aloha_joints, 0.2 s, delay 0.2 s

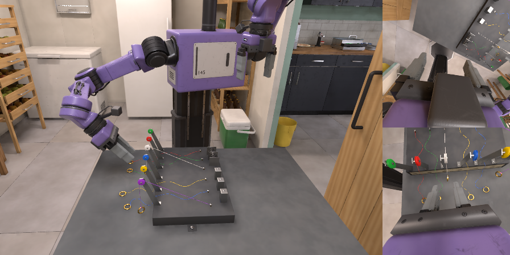R joints 145 117 36 105 -42 -100 129, 395 -421 943, 19 62 -76, 97 -22 6, 35. L joints 155 5 49 94 3 -88 77, 424 -4 1181, 0 0 -100, 0 -100 0, 94. Torso joints 787. Base. Camera 1078 -482 1376, -83 33 -45, 36 93 2
[2.703, 0.080, 0.851, 1.633, 0.055, -1.530, 1.350, 1.00, 2.537, 2.050, 0.625, 1.828, -0.728, -1.752, 2.259, 0.37, 0.787, 0.000, 0.000, 0.000]

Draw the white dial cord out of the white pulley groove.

[2.702, 0.080, 0.851, 1.634, 0.054, -1.528, 1.350, 1.00, 2.654, 2.072, 0.355, 1.808, -0.862, -1.532, 2.232, 0.37, 0.788, 0.000, 0.000, 0.000]
